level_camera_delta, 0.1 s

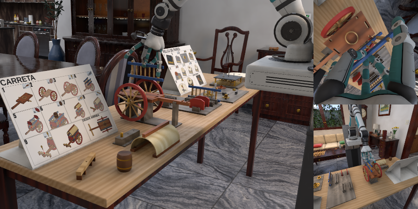R -44 227 1483, -30 94 18, 50 -1 87, 5, tips 0 -9 146, 91 -30 145, 6 10 146, -6 9 146, -89 -29 145. Base. Camera 1276, 1 27 96, 100 -3 0

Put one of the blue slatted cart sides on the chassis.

R500535500500500500499t500522484i500500500m490483487r510482487l500500500 B500500500
